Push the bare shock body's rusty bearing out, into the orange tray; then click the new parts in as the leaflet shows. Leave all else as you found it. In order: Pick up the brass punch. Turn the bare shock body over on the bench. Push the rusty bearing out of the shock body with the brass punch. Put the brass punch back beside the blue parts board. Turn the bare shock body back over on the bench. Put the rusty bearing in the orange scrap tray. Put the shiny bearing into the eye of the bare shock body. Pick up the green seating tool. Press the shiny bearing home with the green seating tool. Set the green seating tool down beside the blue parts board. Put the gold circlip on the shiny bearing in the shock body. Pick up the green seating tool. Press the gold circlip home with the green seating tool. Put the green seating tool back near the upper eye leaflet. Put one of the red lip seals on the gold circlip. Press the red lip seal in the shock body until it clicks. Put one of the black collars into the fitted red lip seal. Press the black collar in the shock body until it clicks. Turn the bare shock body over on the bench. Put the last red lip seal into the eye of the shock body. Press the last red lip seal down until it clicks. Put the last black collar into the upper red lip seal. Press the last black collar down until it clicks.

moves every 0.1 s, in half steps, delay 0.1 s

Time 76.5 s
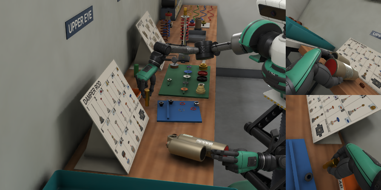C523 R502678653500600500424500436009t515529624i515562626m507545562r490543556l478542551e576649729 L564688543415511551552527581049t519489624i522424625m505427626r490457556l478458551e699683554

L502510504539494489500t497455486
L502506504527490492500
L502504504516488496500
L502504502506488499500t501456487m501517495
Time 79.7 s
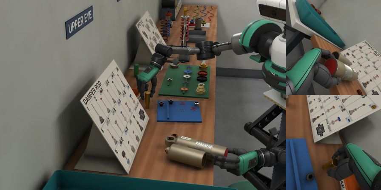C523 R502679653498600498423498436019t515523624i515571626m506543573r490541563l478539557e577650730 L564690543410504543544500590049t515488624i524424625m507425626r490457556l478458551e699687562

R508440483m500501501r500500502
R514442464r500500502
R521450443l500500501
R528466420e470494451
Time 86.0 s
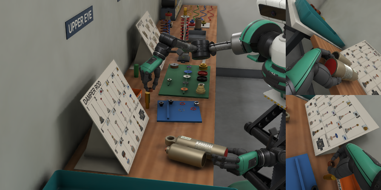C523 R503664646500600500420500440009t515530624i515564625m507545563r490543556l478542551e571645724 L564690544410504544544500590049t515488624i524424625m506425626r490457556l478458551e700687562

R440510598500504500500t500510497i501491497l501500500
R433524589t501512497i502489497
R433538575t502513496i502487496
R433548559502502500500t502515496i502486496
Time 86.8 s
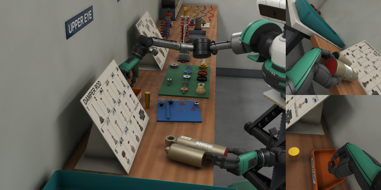C523 R480675673500600500418500443008t515531624i516564625m507545563r490543556l478542551e571646724 L564690544410504544544500590049t515488624i524424625m506425626r490457556l478458551e700687562

Rt501507498i501492498l500500499
Rt501506499i501494499
hold
Rl501500501
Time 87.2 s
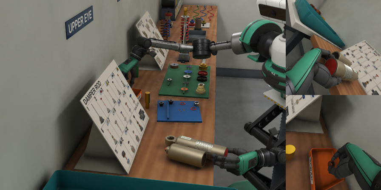C523 R479676674500600500418500443009t515530624i516564625m507545563r490543556l478542551e571646724 L564690544410504544544500590049t515488624i524424625m506425626r490457556l478458551e699687562

Rm500500501
R498502500
R494512501
R490524501500502500500
R488540502
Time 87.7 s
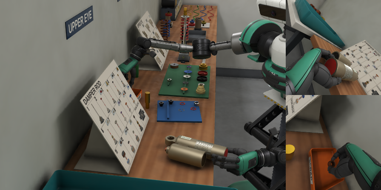C523 R478678674500600500418500443009t515531624i516564625m507545564r490543556l478542551e571646723 L564690544410504544544500590049t515488624i524424625m506425626r490457556l478458551e699687562

R490546503
R494548503
R498538500498500500500
R500528500
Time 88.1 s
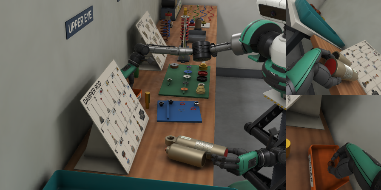C523 R476687674500600500418500443009t515531624i516564625m507545564r490543556l478542551e571649722 L564690544410504544544500590049t515488624i524424625m506425626r490457556l478458551e700687562

R500514500
R502508498e500496502
hold
Rt501507498i500492498
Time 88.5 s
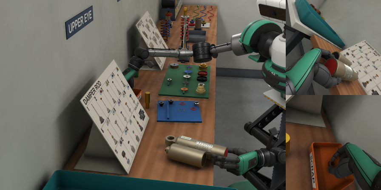C523 R476689674500600499418500443009t515531624i516564625m507545564r490543556l478542551e572650722 L564690544410504544544500590049t515488624i524424625m506425626r490457556l478458551e699687562

R500504500t501509497i501490497m500500499
Rt501511497i501489497
Rt502513496i502487496
Rt501510497i501490497
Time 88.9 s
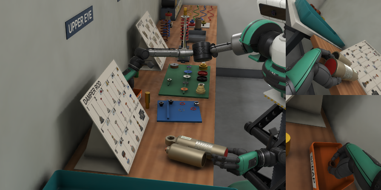C523 R476690674500600499418499443008t515531624i515564625m507545563r490543556l478542551e572649722 L564690544410504544544500590049t515488624i524424625m506425626r490457556l478458551e699686562

Rt500503499i500497499
Rt500499500i500501500
Rt500499500i500502500
Rt500498500i500502500
Rt500497500i500502500
Rt500497500i500503500
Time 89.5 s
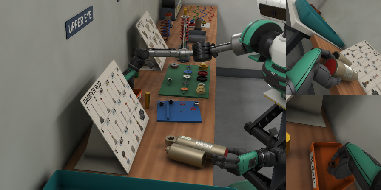C523 R476690674500600500418500443011t515529624i515566625m507545563r490543556l478542551e572649722 L564690544410504544544500590049t515488624i524424625m506425626r490457556l478458551e699686562

Rt500496500i500502500m500500502r500499501l500499501
hold
Rm500499504r500499502l500499501 Lt504456487m500518494
Rt500498500i500502500m500499506r500500504l500500503
R500492500m500499507r500499503l500499504
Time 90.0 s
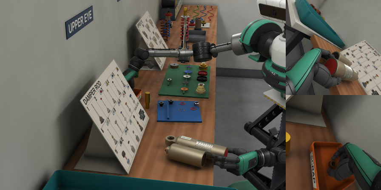C523 R476690674500600500418500443017t515524624i515568625m507544565r490542558l478541552e572649722 L564690544410504544544500590049t515488624i524424625m507425626r490457556l478458551e699686562

R500484500m500500503l500499503
R500468500m500500502r500498504l500500502
R504456498500498500500m500500502l501499503
R514448496500494500500
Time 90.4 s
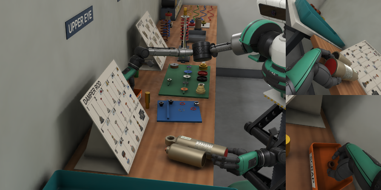C523 R476686674500600499418500443019t514523624i515570625m507543571r490540563l478540556e571648723 L564690544410504544544500590049t515488624i524424625m507425626r490457556l478458551e699686562

R527448492500488500500m500500502r500500502l501499503
R549450490500480500500m500501502r500500502
R569454485500470500500
R583460483500464500500
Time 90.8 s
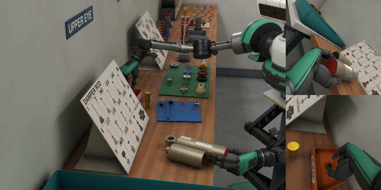C523 R483676672500600500424499435019t514523624i515571625m507543574r490540566l479539560e574646728 L564690544410504544544500590049t515488624i524424625m507425626r490457556l478458551e699686562

R591466482500460500500
R596472480500460498500
R598478479500458498500
R598486477500458498500e529484539
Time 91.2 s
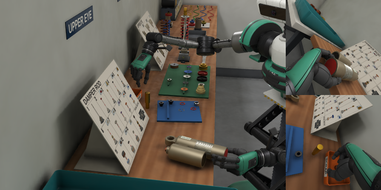C523 R502669669499600500444499417019t514523624i515571625m507544574r490540566l479539560e580644737 L564690544410504544544500590049t515488624i524424625m507425626r490457556l478458551e699687562

R598492477500458498500
R600498475500460498500
R602498475500460498500
R602502475500458498500
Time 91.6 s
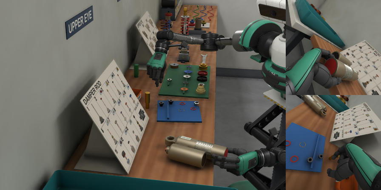C523 R519668665499600500466500406019t514523624i515571625m507544574r490540566l479539560e584642742 L564690544410504544544500590049t515488624i524424625m507425626r490457556l478458551e699687562

R600506475500458498500
R598516475500458498500
R596522476500460498500
R591530474500460498500
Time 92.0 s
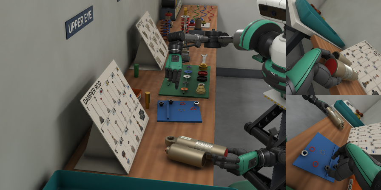C523 R541670660499600500498500400019t514523624i515571625m507544574r490540566l479539560e590639748 L564690544410504544544500590049t515488624i524424625m507425626r490457556l478458551e699687562

R586534475500462498500
R570538481500470498500
R551534485500478500500
R529528492500486500500
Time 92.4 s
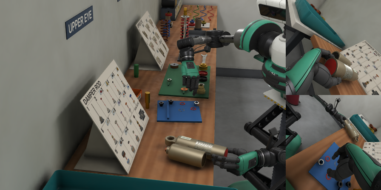C523 R556676656500600500519500402019t514523624i515571625m507544574r490540566l479539560e592639749 L564690544410504544544500590049t515488624i524424625m507425626r490457556l478458551e699687562

R514520496
hold
hold
hold
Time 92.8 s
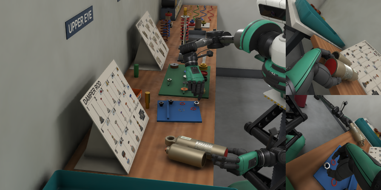C523 R560680655500600500525500403019t514523624i515571625m507544574r490540566l479539560e593640749 L564690544410504544544500590049t515488624i524424625m507425626r490457556l478458551e699687562

R500504498
R498510498
R498520500
R498528502
